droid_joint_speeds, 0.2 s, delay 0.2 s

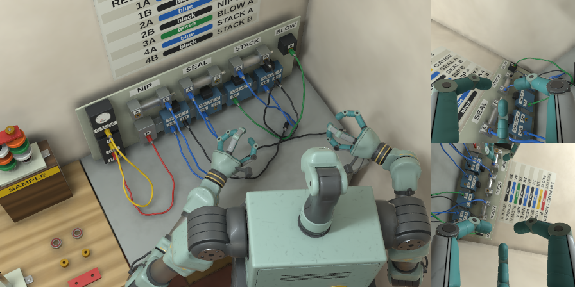R joints -3 14 12 129 101 -70 -10, 444 -142 325, 65 76 0, 22 -18 96, 41, tips 0 -29 132, 24 14 133, -25 14 132. L joints -5 31 -28 120 110 5 -32, 463 101 266, 82 -55 16, -39 -74 -54, 42, tips 0 29 132, 25 -15 132, -25 -14 133. Torso joints 511. Base. Camera -454 222 1761, 51 -2 -86, -5 -100 -1

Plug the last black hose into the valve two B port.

[0.04, 0.04, -0.07, 0.03, -0.31, -0.08, 0.29, 0.71, 0.000, 0.000, 0.000, 0.000, 0.000, 0.000, 0.000, 0.000, 0.000, -0.27, 0.22, 0.36, -0.20, 0.90, -1.05, -0.09, 0.71, 0.000, 0.000, 0.000, 0.000, 0.000, 0.000, 0.000, 0.000, 0.000, 0.000, 0.000, 0.000, 0.00]
